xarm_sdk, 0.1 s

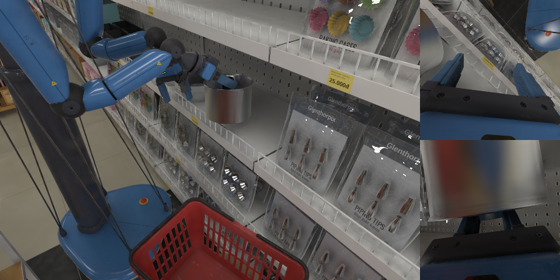R 537 106 997, 72 37 -58, -52 85 -11, 40. L 338 140 910, 28 -10 -95, -93 23 -30, 94. Camera 629 -747 1390, -15 79 -59, 98 17 -3
right.set_servo_cartesian([537.4, 105.6, 997.1, -169.4, 53.6, -139.8])
right.set_gripper_position(365)
left.set_servo_cartesian([338.5, 140.2, 909.6, -162.5, -1.6, -104.6])
left.set_gripper_position(850)

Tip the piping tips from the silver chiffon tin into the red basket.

right.set_servo_cartesian([513.8, 63.9, 1003.9, -161.8, 51.4, -135.3])
right.set_gripper_position(275)
left.set_servo_cartesian([338.3, 140.0, 909.7, -162.5, -1.5, -104.6])
